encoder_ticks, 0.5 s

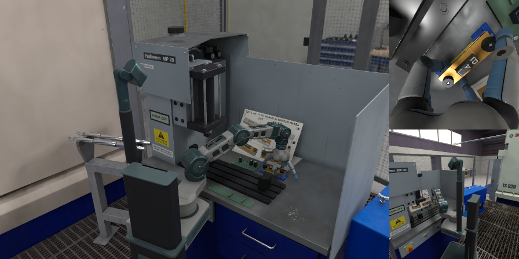R joints -4 43 61 45 0 74 -24, 639 -322 23, -1 1 -100, 97 -25 -1, 33, tips 0 -25 156, 113 0 147, 0 27 157, -108 0 151. Torso joints 571. Base. Camera -968 -644 1034, 80 43 -42, 46 -89 -4
2006,2533,2740,2563,2045,2894,1774,33,0,-25,156,113,0,147,0,27,157,-108,0,151,571,0,0,2048

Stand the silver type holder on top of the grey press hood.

2056,2489,2698,2526,2049,2970,1768,18,0,1,142,103,0,153,0,-13,131,-109,0,150,572,0,0,2047
